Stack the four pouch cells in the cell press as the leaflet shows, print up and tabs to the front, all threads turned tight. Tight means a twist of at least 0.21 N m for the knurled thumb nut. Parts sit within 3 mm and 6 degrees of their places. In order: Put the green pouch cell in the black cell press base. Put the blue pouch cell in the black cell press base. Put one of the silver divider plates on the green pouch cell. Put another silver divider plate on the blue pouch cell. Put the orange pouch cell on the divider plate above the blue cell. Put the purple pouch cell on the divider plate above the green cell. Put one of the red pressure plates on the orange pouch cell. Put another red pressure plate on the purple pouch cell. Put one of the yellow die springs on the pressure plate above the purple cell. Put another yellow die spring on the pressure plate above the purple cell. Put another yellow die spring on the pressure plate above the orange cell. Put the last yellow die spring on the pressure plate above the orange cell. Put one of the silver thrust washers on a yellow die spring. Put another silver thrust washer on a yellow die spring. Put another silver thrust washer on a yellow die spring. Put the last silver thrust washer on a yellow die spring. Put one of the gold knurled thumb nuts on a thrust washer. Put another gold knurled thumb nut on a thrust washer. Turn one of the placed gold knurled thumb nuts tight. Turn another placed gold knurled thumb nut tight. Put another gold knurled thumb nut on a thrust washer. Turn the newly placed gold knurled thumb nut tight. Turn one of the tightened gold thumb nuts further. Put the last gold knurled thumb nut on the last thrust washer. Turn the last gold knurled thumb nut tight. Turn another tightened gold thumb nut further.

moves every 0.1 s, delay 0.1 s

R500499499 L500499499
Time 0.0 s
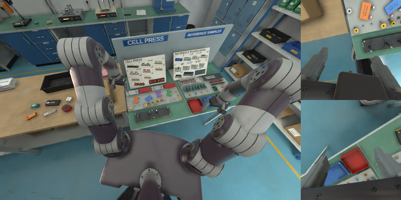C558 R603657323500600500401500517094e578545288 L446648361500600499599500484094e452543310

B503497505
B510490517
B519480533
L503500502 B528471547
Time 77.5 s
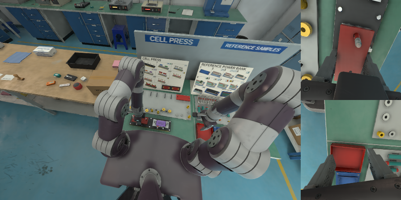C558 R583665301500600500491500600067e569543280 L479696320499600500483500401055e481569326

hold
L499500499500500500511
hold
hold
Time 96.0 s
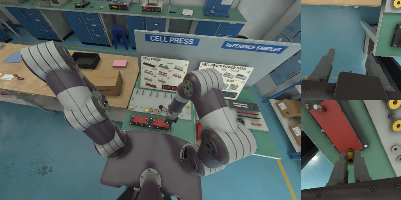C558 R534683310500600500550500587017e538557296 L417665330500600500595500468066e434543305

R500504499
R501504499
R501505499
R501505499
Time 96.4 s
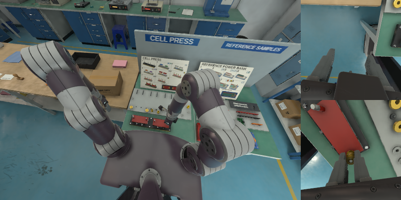C558 R534686310500600500550500587017e538559298 L417665330500600500595500468066e434543305

R500505499
R500505499500500500500
R501504499
R501504499
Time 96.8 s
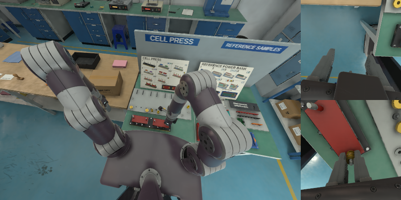C558 R534688310500600500550500587017e537562299 L417665330500600500595500468066e434543305

R501504499
hold
R501499499
hold
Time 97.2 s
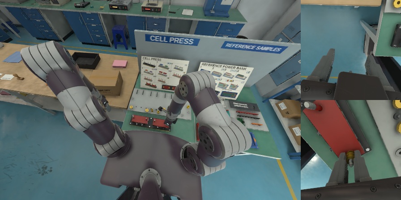C558 R534689310500600500550500587017e537563300 L418665330500600500595500468066e434543305

hold
hold
R500500499
hold
R500500499500500500513
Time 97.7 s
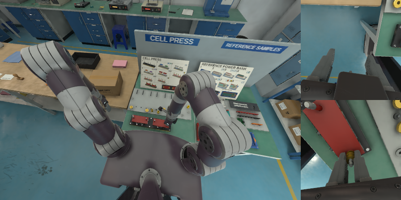C558 R534689310500600500550500587017e537563300 L417665330500600500595500468066e434543305

hold
hold
hold
R501499499
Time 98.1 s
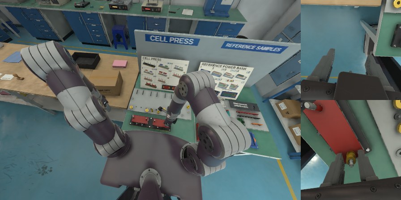C558 R534689310500600500550500587030e537563300 L417665330500600500595500468066e434543305

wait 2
R501493499
R501486499
R501479499
R503475501
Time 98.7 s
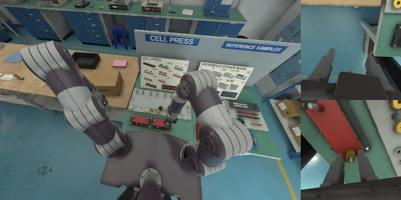C558 R534686310500600500550500587030e538560298 L417665330500600500595500468066e434543305

R515477511
R530484522499501500500
R541495532499503500500
R547505537500504499500
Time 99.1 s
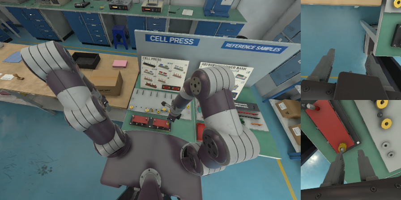C558 R540677316499600500551501586030e544553295 L418665330500600500595500468066e434543305

R550511539501504499500
R550514538501504499500
R549516538501504498500
R548517537501504498500
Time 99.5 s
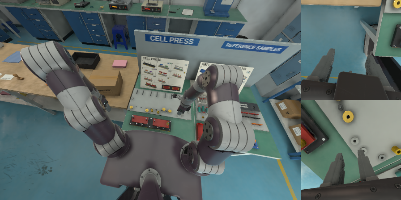C558 R560681332499600499556501583030e558560304 L417665330500600500595500468066e434543305

R545518535501504499500
R541519531501503499500
R531516523501502499500
R521512515
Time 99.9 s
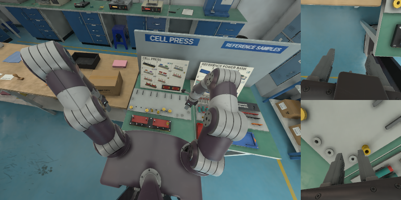C558 R579689347499600499560501580030e569572313 L417665330500600500595500468066e433543304

R511506508
hold
hold
hold
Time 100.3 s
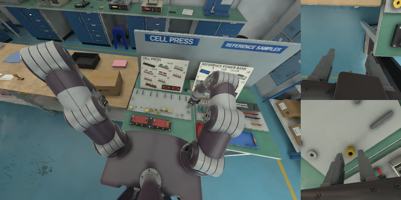C558 R584692352500600500561500579030e572577315 L417665330500600500595500468066e433543304

hold
R500505499500501500500
R499510499
R499512499
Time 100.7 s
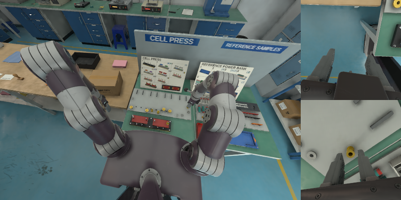C558 R584693352500600500561500579030e573578315 L417665330500600500595500468066e433543305

R500512499
R501509499
R501505499
R500502499
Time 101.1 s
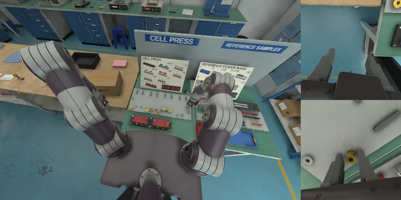C558 R584698352500600500561500579030e573582317 L417665330500600500595500468066e433543304

hold
hold
R500499499500500500484
hold
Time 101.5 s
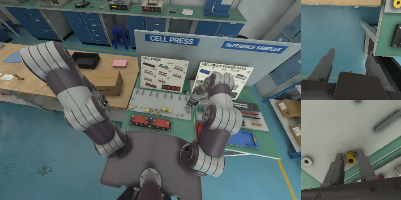C558 R584699352500600500561500579030e573582317 L417665330500600500595500468066e433543305

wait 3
R500499499500500500495
hold
hold
R501494499
R501488499
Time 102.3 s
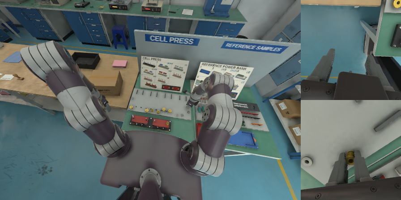C558 R584699352500600500561500579018e573582317 L417665330500600500595500468066e433543304

R500483499
R498479498
R489470494500499500500
R477464487500497500500
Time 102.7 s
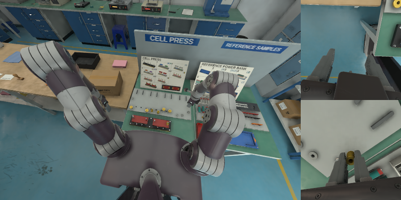C558 R583691351500600500561500579018e572577315 L417665330500600500595500468066e433543304

R461470478500495500500
R448481472499494500500
R442488469499492501500
R442491469499491501500
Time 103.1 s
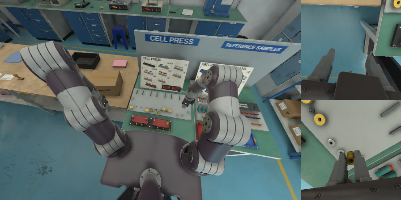C558 R565680342501600501555499584018e561563308 L417665330500600500595500468066e434543305

R441491468499491501500
R441491467499491501500
R441493467499491502500
R441496468499492502500
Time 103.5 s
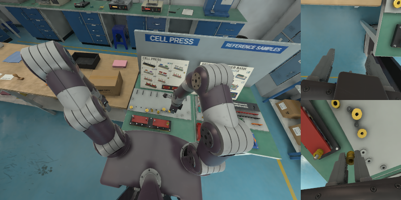C558 R540676329502600501543499590018e546556300 L417665330500600500595500468066e434543305

R444499469499493501500
R448502471500494502500
R460503477500496502500
R473503484499498501500
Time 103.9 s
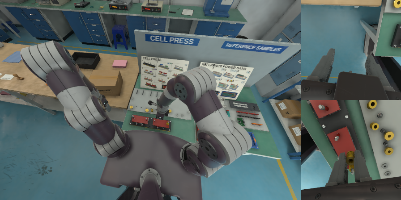C558 R517676316501600501534499594018e531554293 L418665330500600500595500468066e434543305

R486502491499499501500
hold
hold
hold
